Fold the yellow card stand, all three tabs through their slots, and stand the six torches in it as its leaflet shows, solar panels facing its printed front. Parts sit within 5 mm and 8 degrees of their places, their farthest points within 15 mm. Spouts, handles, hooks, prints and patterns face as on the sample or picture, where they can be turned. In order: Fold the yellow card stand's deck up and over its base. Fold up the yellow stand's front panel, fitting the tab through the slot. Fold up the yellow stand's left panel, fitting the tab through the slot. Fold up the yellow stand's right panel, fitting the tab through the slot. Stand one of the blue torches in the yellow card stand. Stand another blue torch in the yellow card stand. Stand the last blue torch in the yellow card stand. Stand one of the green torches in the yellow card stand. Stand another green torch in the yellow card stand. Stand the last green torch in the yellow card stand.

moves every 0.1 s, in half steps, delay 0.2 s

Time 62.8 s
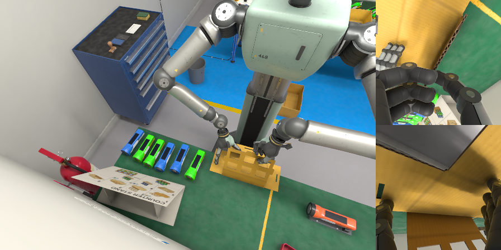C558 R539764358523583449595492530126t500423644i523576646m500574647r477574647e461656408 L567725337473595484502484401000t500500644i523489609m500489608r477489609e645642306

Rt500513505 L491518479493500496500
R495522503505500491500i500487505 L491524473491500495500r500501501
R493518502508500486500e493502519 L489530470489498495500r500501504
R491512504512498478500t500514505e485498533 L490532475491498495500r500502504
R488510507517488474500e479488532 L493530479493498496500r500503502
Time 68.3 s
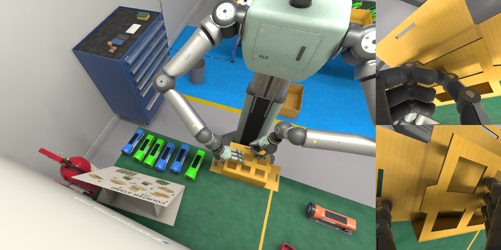C558 R538757350541591496591459506126t500421644i523574646m500574647r477574647e463651399 L573749353469595490553508415000t500500645i523489609m500489608r477490608e659660318

Rt500501500
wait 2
Rt500501501
Rt500502501 L498500501
L496502501
Rt500502501 L494502498
Rt500502501
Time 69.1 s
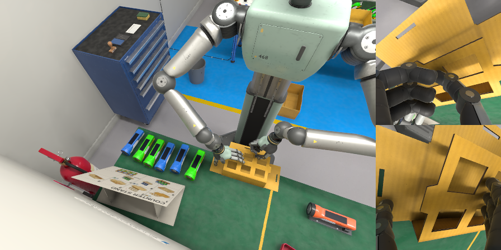C558 R537757350541591495591460506126t500422644i523574646m500574647r477574647e463651399 L573749353469595490553508415000t500500645i523489609m500489608r477490608e659660318

Rt500503501 L498500501
hold
L498498506
Rt500503501 L498490516
L497484528500498500500
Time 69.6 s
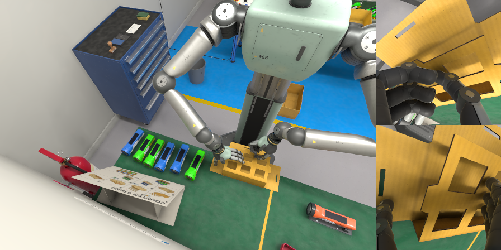C558 R537757350540591495591460506126t500423644i523574646m500574647r477574647e463651399 L572749352469595490553508415000t500500645i523489609m500489608r477490608e658661318

L493482542504490501500
Rt500503502i500499501 L489486549512480503500t500499500
L486500552517468505500
Rt500504502i500498501 L482510551521460506500e496530524
L480514551523456506500e497530526
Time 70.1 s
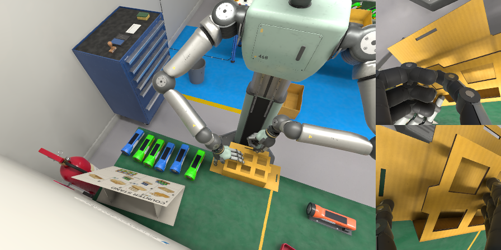C558 R537757350541591495591460506126t500424645i523575646m500574647r477574647e463651399 L571746362469595492561514422000t500500646i523489609m500489608r477490608e656664320

L481516549523456506500
Ri500498501 L479520546523458508500
L476524543525458509500
L474530541525456509500
Ri500497501 L473534538523456506500
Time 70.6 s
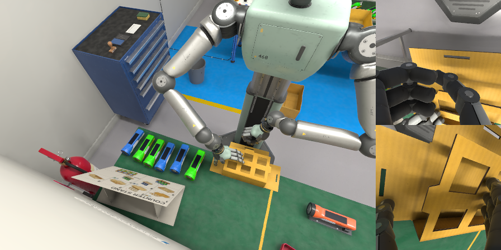C558 R537757350541591495591460506126t500424645i523575646m500574647r477574647e463651399 L565751375464593499585532457000t500500645i523489609m500489608r477490608e656673329

L472540534523456506500e497526532
L469542531523456508500
L469544529523458508500
L470544527521462508500
Ri500497501 L465544513515474506500
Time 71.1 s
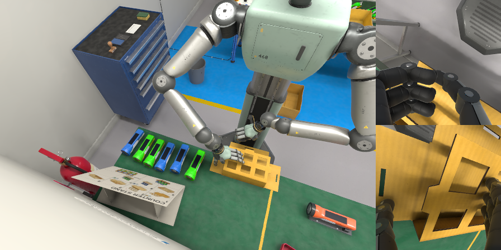C558 R537757350541591495591460506126t500424645i523574647m500574647r477574647e463651399 L557762384458591504591542503000t500500645i523489609m500489608r477490608e656681338

Rt500505502 L465536499507488504500
L474522483502496501500
L484502475498500499500
R504524518t500505501i500497501 L492482477491506502500
L495468486484510504500e496488476
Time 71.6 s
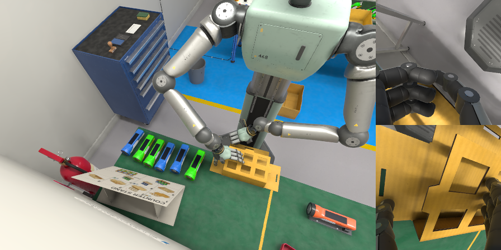C558 R537757350541591495591460506126t500424645i523574646m500574647r477574647e463651399 L549771384454589505587544522000t500500645i523489609m500489608r477490608e652686346

L494460490480512505500t500500499e493486473
Rt500505502 L495458486478514504500
L495460482478516504500t500497498
Ri500497501 L493462479478514504500
Rt500505503i500497501 L492468477478514504500t500495497
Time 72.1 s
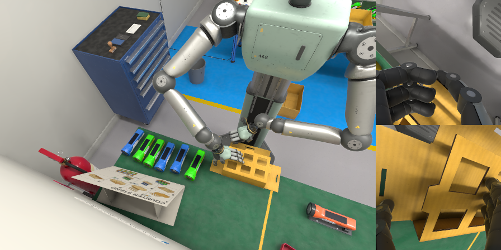C558 R537757350540591495591460506126t500424644i523574646m500574647r477574647e463651399 L548762381451587496587549506000t500503646i523489609m500489608r477490608e651683340

L491474479480512505500t500494497
L494480484486508505500
L494486490491506502500t500494497
Rt500506502 Lt500493497
Lt500493496
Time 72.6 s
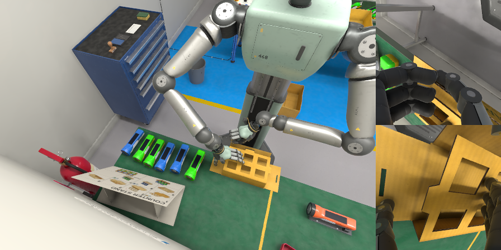C558 R537757350540591495591460506126t500424645i523573647m500574647r477574647e463651399 L546756376447584488585552490000t500503646i523489609m500489608r477490608e648680334

Ri500498501 L500496500t500493496
Lt500493496
hold
Lt500493497
L498496499498502501500
